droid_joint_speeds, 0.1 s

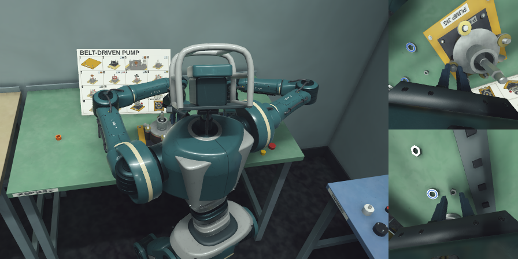R joints 101 85 -112 125 -95 81 -22, 336 -362 48, 0 0 -100, 89 -47 0, 29. L joints 94 -5 -93 85 -86 87 -154, 378 -118 101, 0 0 -100, 89 45 0, 16. Torso joints 350. Base. Camera -550 465 1082, 59 -44 -68, -54 -84 7

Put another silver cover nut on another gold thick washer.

[0.00, 0.00, 0.00, 0.00, 0.00, 0.00, 0.00, 0.73, 0.00, 0.00, 0.00, 0.00, 0.00, 0.00, 0.00, 0.93, 0.000, 0.000, 0.000, 0.00]
